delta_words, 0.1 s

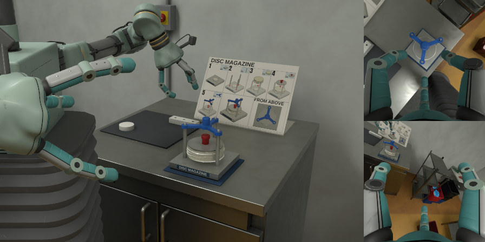R -111 165 475, 67 25 69, 72 -1 -70, 142, tips 0 -82 147, 71 41 147, -71 41 147. L 13 310 1169, 49 87 8, 57 -25 -78, 79, tips 0 47 146, 41 -24 146, -41 -24 146. Base. Camera 1496, 0 34 94, 100 -1 0

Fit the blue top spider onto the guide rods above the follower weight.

done
